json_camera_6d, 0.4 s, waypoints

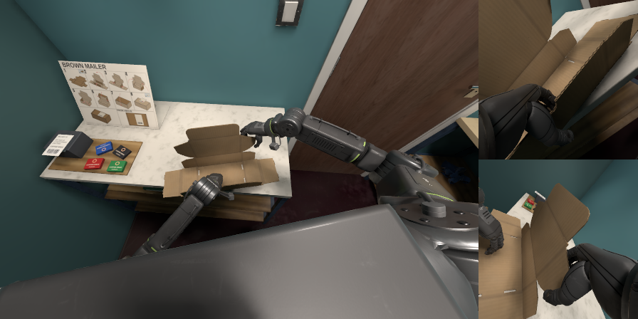R 42 -70 640, -16 47 87, -85 -52 12, 43, tips 13 12 104, 18 67 105, 3 67 105, -11 68 102, -23 69 91. L -86 123 684, 0 59 81, -6 81 -59, 44, tips 13 -11 104, 17 -68 105, 4 -68 105, -10 -68 102, -23 -70 92. Base. Camera 670, 0 -51 -86
{"right": {"position": [0.042, -0.070, 0.640], "rotation": [-0.504, 0.714, -0.485, -0.848, -0.515, 0.123], "gripper": 0.043, "thumb": [0.013, 0.012, 0.104], "index": [0.018, 0.067, 0.105], "middle": [0.003, 0.067, 0.105], "ring": [-0.011, 0.068, 0.102], "little": [-0.023, 0.069, 0.091]}, "left": {"position": [-0.086, 0.123, 0.684], "rotation": [0.998, 0.048, -0.034, -0.059, 0.807, -0.587], "gripper": 0.044, "thumb": [0.013, -0.011, 0.104], "index": [0.017, -0.068, 0.105], "middle": [0.004, -0.068, 0.105], "ring": [-0.010, -0.068, 0.102], "little": [-0.023, -0.070, 0.092]}, "base": [0.000, 0.000, 0.000]}

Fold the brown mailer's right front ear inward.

{"right": {"position": [0.085, -0.124, 0.714], "rotation": [-0.308, 0.815, -0.491, -0.929, -0.369, -0.028], "gripper": 0.043, "thumb": [0.013, 0.011, 0.104], "index": [0.018, 0.066, 0.105], "middle": [0.003, 0.067, 0.105], "ring": [-0.011, 0.068, 0.102], "little": [-0.023, 0.070, 0.091]}, "left": {"position": [-0.087, 0.128, 0.691], "rotation": [0.998, 0.047, -0.029, -0.055, 0.794, -0.605], "gripper": 0.048, "thumb": [0.012, -0.012, 0.104], "index": [0.018, -0.076, 0.105], "middle": [0.003, -0.070, 0.106], "ring": [-0.010, -0.068, 0.102], "little": [-0.023, -0.070, 0.091]}, "base": [0.000, 0.000, 0.000]}
